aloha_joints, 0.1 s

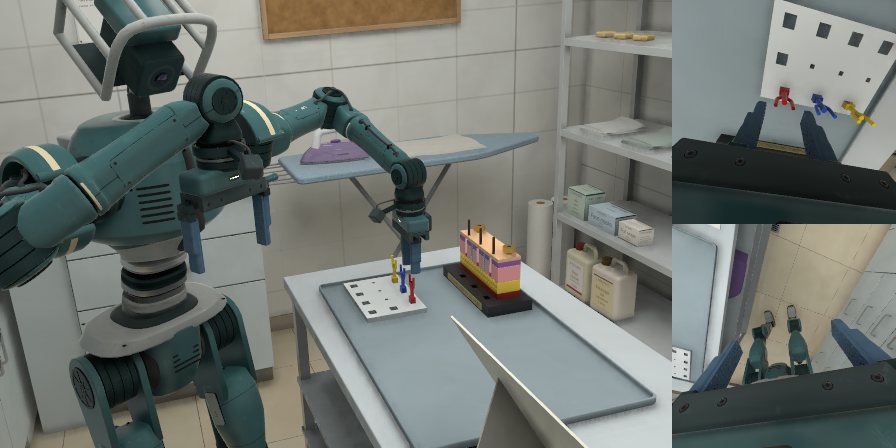R joints 97 34 -66 106 -76 115 -103, 396 -128 1229, 0 0 -100, 0 -100 0, 110. L joints 73 105 -95 120 83 -69 -109, 265 476 961, 0 0 -100, -82 57 0, 44. Torso joints 491. Base. Camera 1110 -698 1573, -63 70 -33, 75 65 -6
[1.266, 1.825, -1.667, 2.086, 1.440, -1.197, -1.895, 0.40, 1.686, 0.588, -1.143, 1.850, -1.324, 2.010, -1.804, 1.00, 0.491, 0.000, 0.000, 0.000]

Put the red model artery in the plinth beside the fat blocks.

[1.240, 1.802, -1.697, 2.062, 1.420, -1.145, -1.887, 0.40, 1.686, 0.588, -1.144, 1.849, -1.324, 2.010, -1.804, 1.00, 0.491, 0.000, 0.000, 0.000]
